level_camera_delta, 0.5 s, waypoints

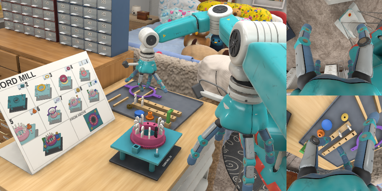R 34 529 1148, -2 100 0, 50 1 87, 26, tips 0 -20 123, 90 0 114, 0 20 123, -96 0 108. L 178 335 439, 0 100 0, -9 0 100, 126, tips 0 73 123, 73 0 123, 0 -73 123, -73 0 123. Base. Camera 1380, 2 44 90, 100 -5 0

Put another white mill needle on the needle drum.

R498531522501508499501t500500500i504500497m500501500r501500500 L500500500 B500500500
